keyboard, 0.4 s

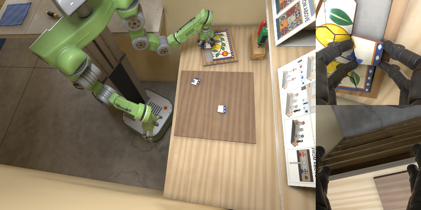R -225 1078 318, 0 100 0, 38 0 93, 126, tips 18 -74 147, 18 74 147, -18 74 147, -18 -74 147. L 136 1128 908, 7 100 2, -98 8 -16, 42, tips 18 29 147, 18 -30 146, -18 -24 146, -18 25 146. Base. Camera 2050, -17 91 39, 98 18 0

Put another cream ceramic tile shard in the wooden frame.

L> d3 f4 w1 x15
